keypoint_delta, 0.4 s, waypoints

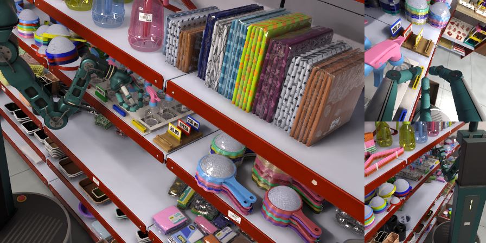R -81 851 1340, 61 64 -47, -71 19 -67, 18, tips 0 -18 152, 15 9 152, -15 9 152. Base. Camera 1315, 6 56 83, 99 -12 0

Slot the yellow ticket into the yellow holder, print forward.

R629503411507489497500492491t500500500i500500500m500500500 B500500500
